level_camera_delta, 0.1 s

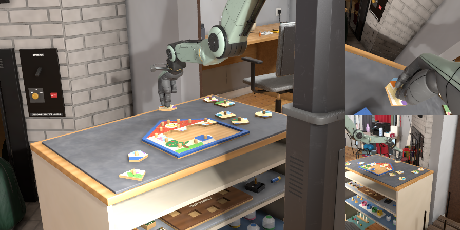R -49 539 1821, -1 100 0, -28 -1 96, 2, tips 19 45 149, 31 66 151, 8 67 150, -13 49 76. Base. Camera 615, -1 31 95, 100 5 0

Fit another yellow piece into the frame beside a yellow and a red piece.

R507500488500519499498t501503499i499498499m500498499r500500500 B500500500
